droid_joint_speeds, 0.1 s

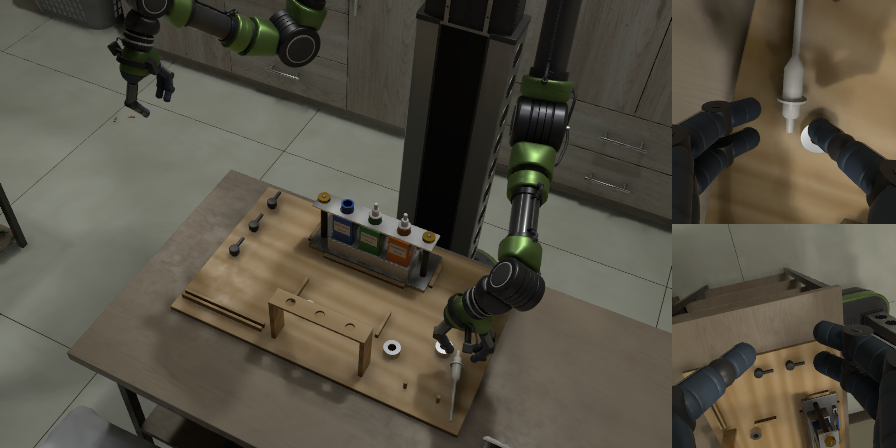R joints 38 18 108 16 -98 154, 479 -500 323, -14 1 -99, -99 9 14, 39, tips 0 -28 145, 12 28 147, -12 28 146. L joints 13 22 59 38 -83 85, 590 280 78, -2 4 -100, 24 -97 -4, 33, tips 0 26 146, 12 -24 147, -12 -24 147. Torso joints 785. Base. Camera 1427 415 1298, -61 -31 -73, -46 89 1

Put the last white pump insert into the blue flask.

[0.01, -0.01, 0.01, 0.01, -0.01, 0.00, 0.69, 0.000, 0.000, 0.000, 0.000, 0.000, 0.000, 0.000, 0.000, 0.000, 0.00, -0.01, 0.02, 0.00, -0.01, 0.00, 0.74, 0.000, 0.000, 0.000, 0.000, 0.000, 0.000, 0.000, 0.000, 0.000, 0.000, 0.000, 0.000, 0.00]
